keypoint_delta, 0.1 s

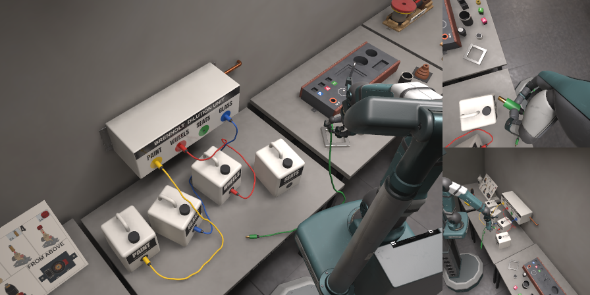R 356 1036 870, -59 75 30, 75 65 -14, 4, tips 17 34 106, 18 59 109, 6 46 61. Base. Camera 1469, 0 79 61, 100 0 0

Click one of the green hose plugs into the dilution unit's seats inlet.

R500500500503502499497497501t501511494i502489493m500500501 B500500500
